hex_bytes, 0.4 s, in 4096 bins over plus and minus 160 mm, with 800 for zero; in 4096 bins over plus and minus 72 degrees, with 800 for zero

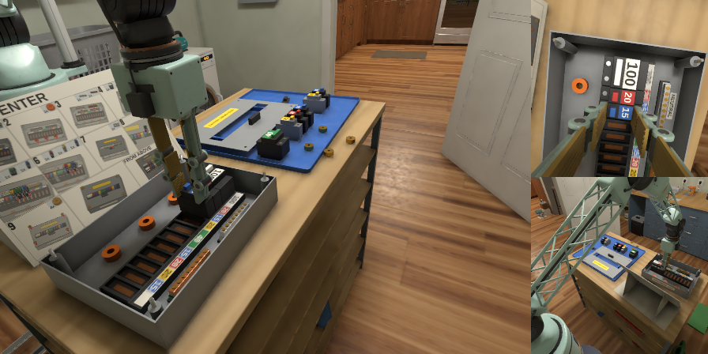R -180 339 499, 0 100 0, 89 0 -46, 43. Base. Camera 1312, -5 55 83, 100 9 0

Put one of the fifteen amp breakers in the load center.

8067FC84D800800800CFB800800800
